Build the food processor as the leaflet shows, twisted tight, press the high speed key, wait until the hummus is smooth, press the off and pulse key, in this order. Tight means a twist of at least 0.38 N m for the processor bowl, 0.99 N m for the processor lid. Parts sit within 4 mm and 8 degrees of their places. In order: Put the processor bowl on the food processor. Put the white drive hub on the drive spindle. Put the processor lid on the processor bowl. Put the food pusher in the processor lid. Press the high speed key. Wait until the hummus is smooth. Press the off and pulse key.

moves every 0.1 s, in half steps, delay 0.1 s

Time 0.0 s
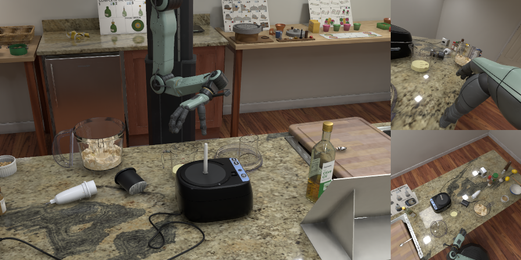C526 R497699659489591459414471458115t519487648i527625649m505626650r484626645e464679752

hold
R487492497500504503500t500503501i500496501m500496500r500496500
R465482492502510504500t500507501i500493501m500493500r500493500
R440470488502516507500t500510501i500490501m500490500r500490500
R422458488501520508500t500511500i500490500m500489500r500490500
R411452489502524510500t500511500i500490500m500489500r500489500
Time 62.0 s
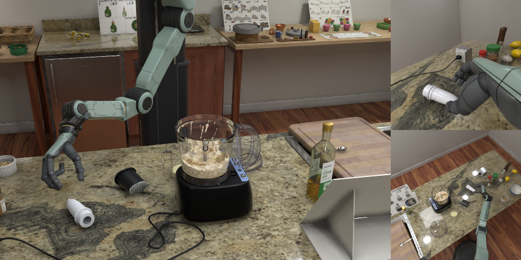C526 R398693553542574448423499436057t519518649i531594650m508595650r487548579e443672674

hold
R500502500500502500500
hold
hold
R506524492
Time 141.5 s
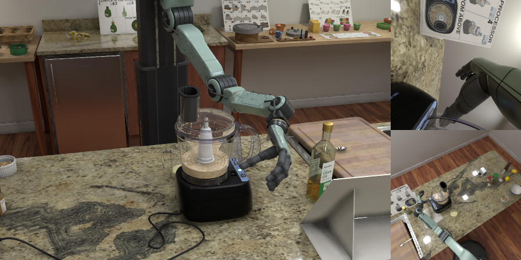C526 R549675535426550454553500415115t520489648i527622650m505624650r484624645e529651658

hold
hold
hold
hold
hold
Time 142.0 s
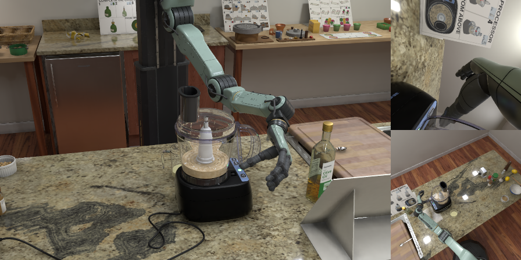C526 R549675535426550454553500415115t520489648i527622650m505624650r484624645e529651658

hold
hold
hold
hold
hold
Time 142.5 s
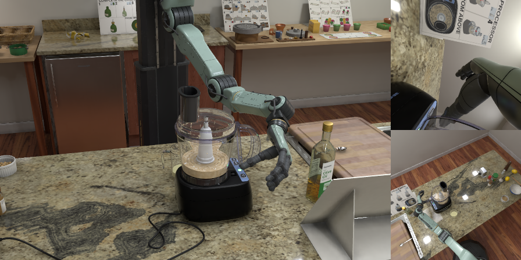C526 R549675535426550454553500415115t520489648i527622650m505624650r484624645e529651658

hold
hold
hold
hold
hold
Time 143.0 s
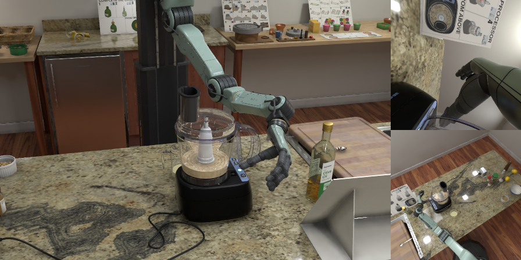C526 R549675535426550454553500415115t520489648i527622650m505624650r484624645e529651658

hold
hold
hold
hold
hold
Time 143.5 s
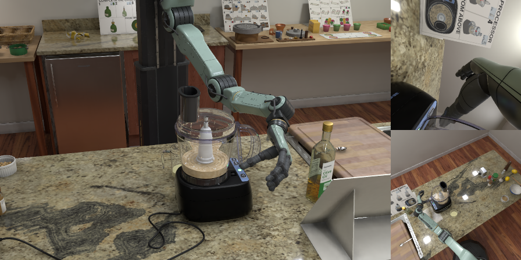C526 R549675535426550454553500415115t520489648i527622650m505624650r484624645e529651658

hold
hold
hold
hold
hold
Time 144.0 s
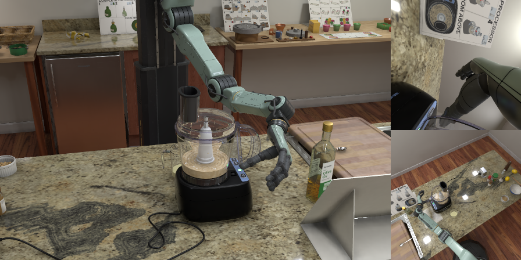C526 R549675535426550454553500415115t520489648i527622650m505624650r484624645e529651658

hold
hold
hold
hold
hold
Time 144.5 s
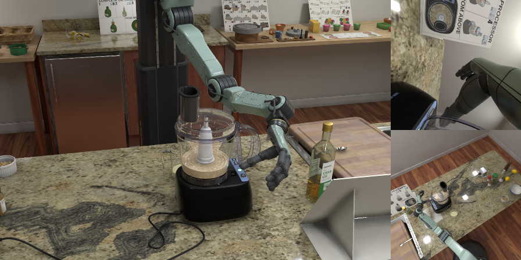C526 R549675535426550454553500415115t520489648i527622650m505624650r484624645e529651658

hold
hold
hold
hold
hold
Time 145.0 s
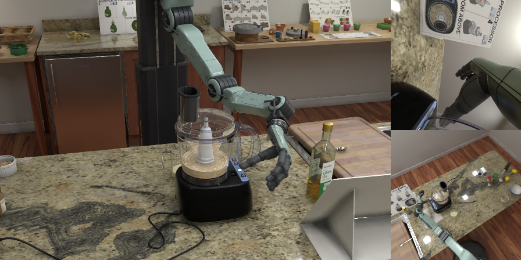C526 R549675535426550454553500415115t520489648i527622650m505624650r484624645e529651658

hold
hold
hold
hold
hold
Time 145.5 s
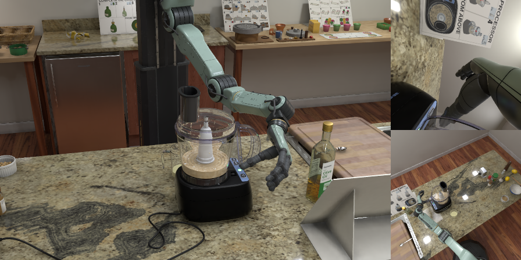C526 R549675535426550454553500415115t520489648i527622650m505624650r484624645e529651658

hold
hold
hold
hold
hold
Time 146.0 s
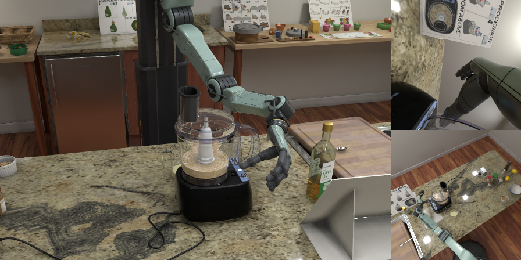C526 R549675535426550454553500415115t520489648i527622650m505624650r484624645e529651658

hold
hold
hold
hold
hold
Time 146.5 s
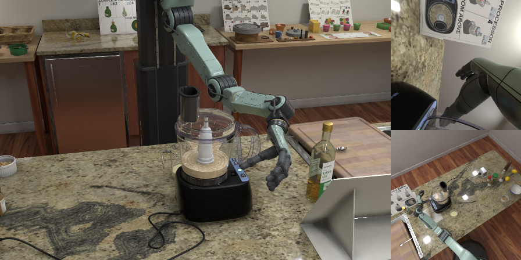C526 R549675535426550454553500415115t520489648i527622650m505624650r484624645e529651658

hold
hold
hold
hold
hold
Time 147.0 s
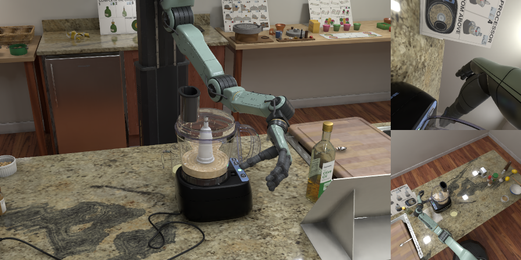C526 R549675535426550454553500415115t520489648i527622650m505624650r484624645e529651658

hold
hold
hold
hold
hold
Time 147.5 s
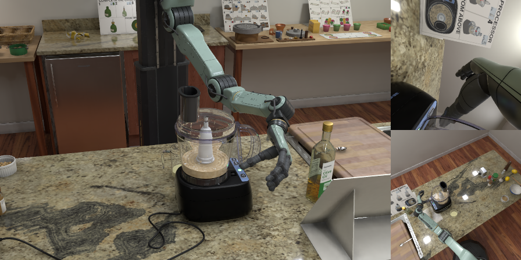C526 R549675535426550454553500415115t520489648i527622650m505624650r484624645e529651658

hold
hold
hold
hold
hold
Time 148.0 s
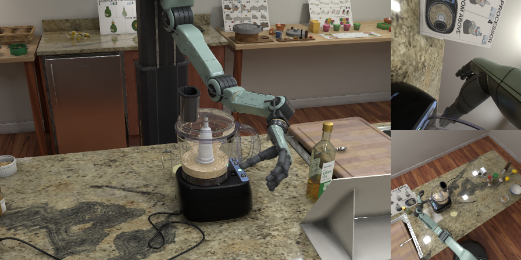C526 R549675535426550454553500415115t520489648i527622650m505624650r484624645e529651658

hold
hold
hold
hold
hold
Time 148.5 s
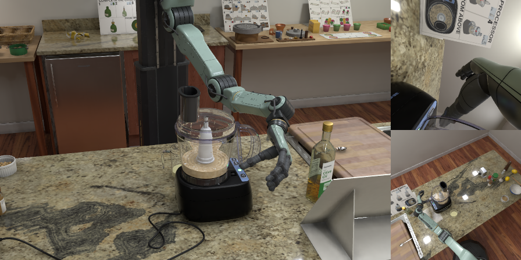C526 R549675535426550454553500415115t520489648i527622650m505624650r484624645e529651658

hold
hold
hold
hold
hold
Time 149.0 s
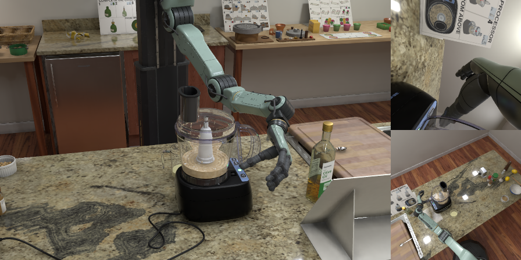C526 R549675535426550454553500415115t520489648i527622650m505624650r484624645e529651658

hold
hold
hold
hold
hold
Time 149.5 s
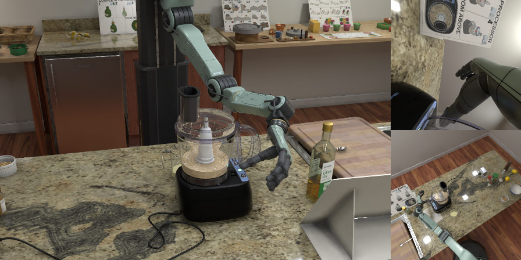C526 R549675535426550454553500415115t520489648i527622650m505624650r484624645e529651658

hold
hold
hold
hold
hold
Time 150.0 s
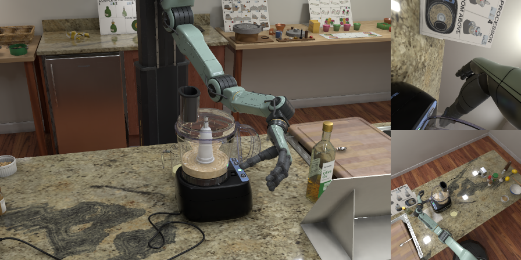C526 R549675535426550454553500415115t520489648i527622650m505624650r484624645e529651658

hold
hold
hold
hold
hold
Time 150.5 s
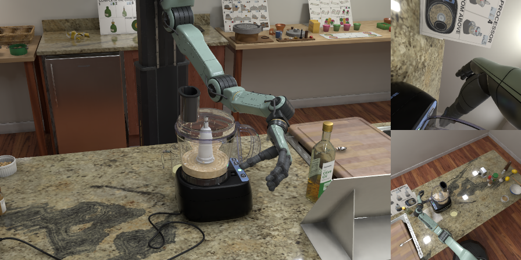C526 R549675535426550454553500415115t520489648i527622650m505624650r484624645e529651658

hold
hold
hold
hold
hold
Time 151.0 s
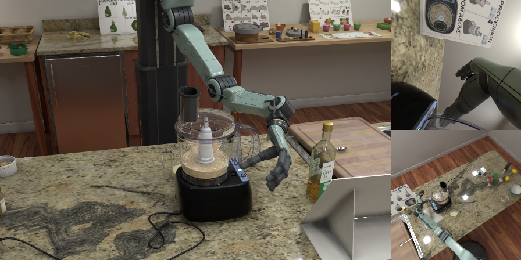C526 R549675535426550454553500415115t520489648i527622650m505624650r484624645e529651658

hold
hold
hold
hold
hold
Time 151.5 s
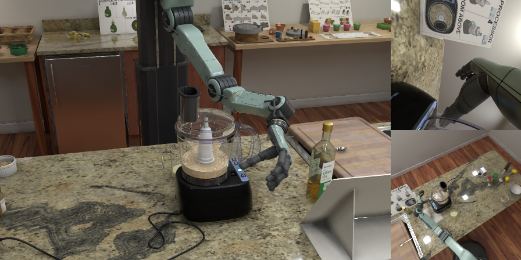C526 R549675535426550454553500415115t520489648i527622650m505624650r484624645e529651658

hold
hold
hold
hold
hold
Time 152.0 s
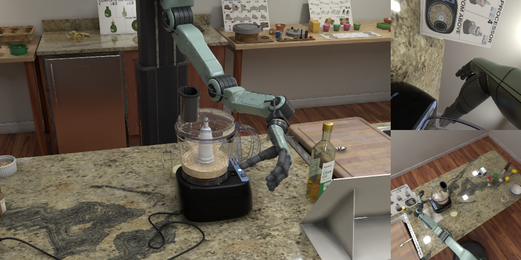C526 R549675535426550454553500415115t520489648i527622650m505624650r484624645e529651658

hold
hold
hold
hold
hold
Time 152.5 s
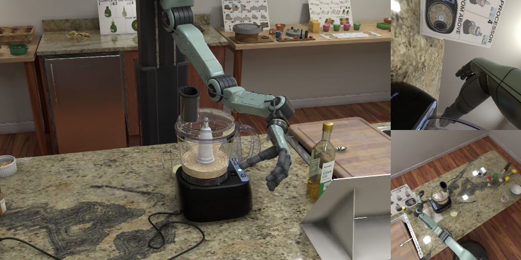C526 R549675535426550454553500415115t520489648i527622650m505624650r484624645e529651658

hold
hold
hold
hold
hold
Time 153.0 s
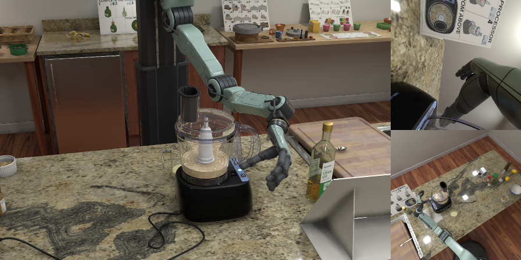C526 R549675535426550454553500415115t520489648i527622650m505624650r484624645e529651658

hold
hold
hold
hold
R501514498
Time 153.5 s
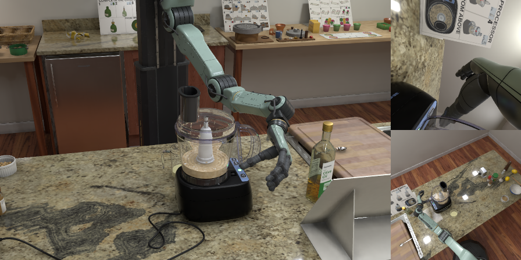C526 R549675535426550454553500415115t520489648i527622650m505624650r484624645e529651658

R501526498
R501528498
R500524500
R500518500
R500516500
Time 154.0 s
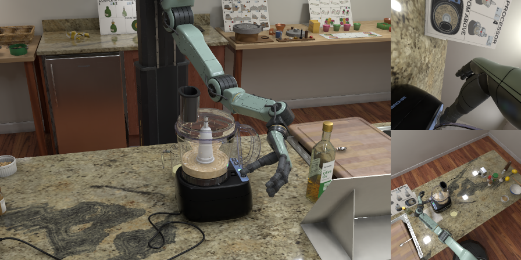C526 R549681534426550454552500415115t520489648i527622650m505624650r484624645e529651658

R500510500
Rt502500500
hold
Rt504500501
R497500500t505500501
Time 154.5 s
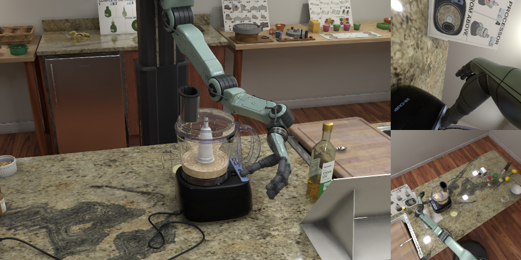C526 R550682534426550454552500415115t516488648i527622650m505624650r484624645e529651658

R498482499
R504460498500500497500t505500501
R526440493496496492500
R550432492492492488500t499500500
R559424497490492484500
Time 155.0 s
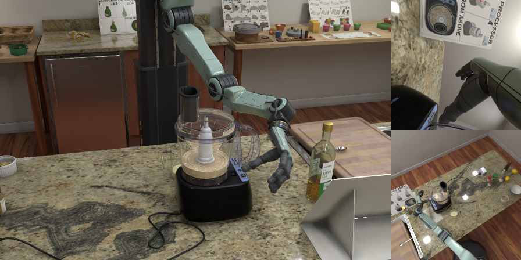C526 R552675533428551453554498416115t522488648i527622650m505624650r484624645e530650657

R560420505488494483500t498500500
R556420520485496483500
R552420535485498483500t499500500
R545422547488498483500
R538424557487500484500
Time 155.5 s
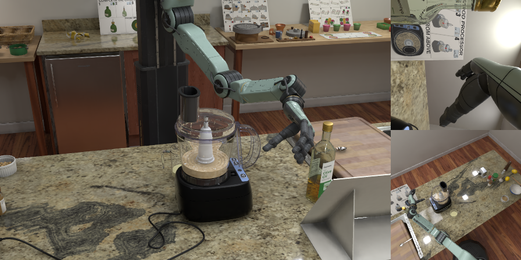C526 R568653536439556443556479420115t520489648i527622650m505624650r484624645e535648660

R529430565487502484500
R523432570489502486500
R517434574489502486500
R515434577489502486500
R512434577490502487500
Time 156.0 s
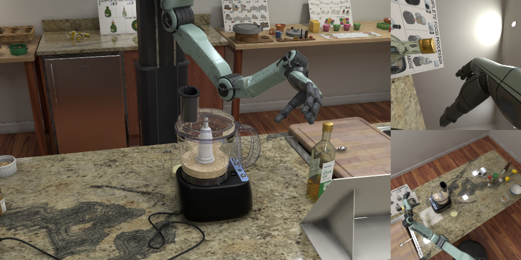C526 R577634554449557436552461424115t520489648i527622650m505624650r484624645e539655668

R509434577490502487500
R506438575490500487500
R506442569490500487500
R504454555492500491500
R501468537495500493500
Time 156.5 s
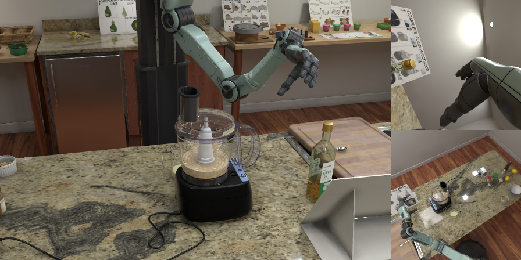C526 R580616575457557430546447429115t520489648i527622650m505624650r484624645e543659676

R499486517
R499496504
hold
hold
hold
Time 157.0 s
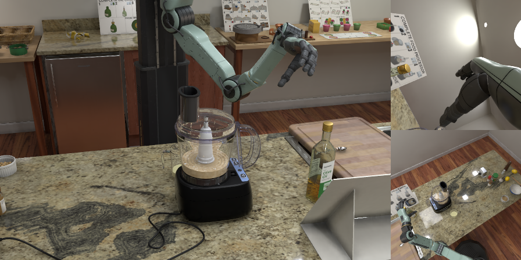C526 R580612580459557428544444430115t520489648i527622650m505624650r484624645e545659678

hold
hold
hold
hold
hold
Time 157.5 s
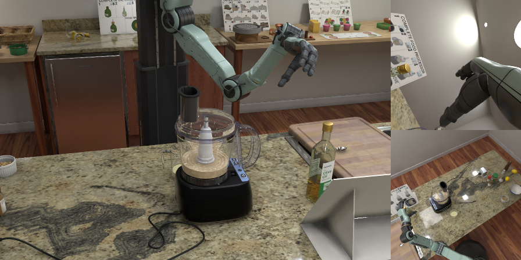C526 R580612580459557429544444430115t520489648i527622650m505624650r484624645e545659678

hold
hold
hold
hold
hold
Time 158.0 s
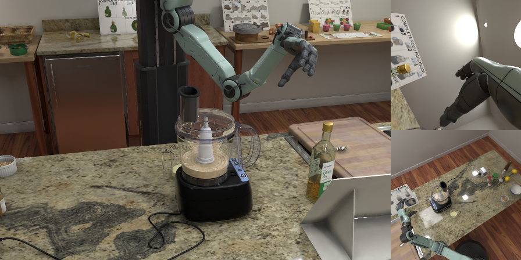C526 R580612580459557429544444430115t520489648i527622650m505624650r484624645e545659678

hold
